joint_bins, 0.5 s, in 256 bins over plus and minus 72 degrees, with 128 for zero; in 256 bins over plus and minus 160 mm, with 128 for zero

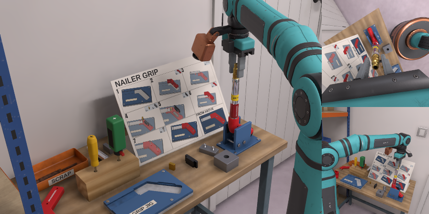R joints -37 -7 97 0 90 -107, 481 319 1056, 1 0 -100, -58 -81 0, 32. Base. Camera -683 -73 1615, 75 44 -49, 48 -87 -4

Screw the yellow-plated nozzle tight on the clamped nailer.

128 128 128 128 128 45 75 128 128 128
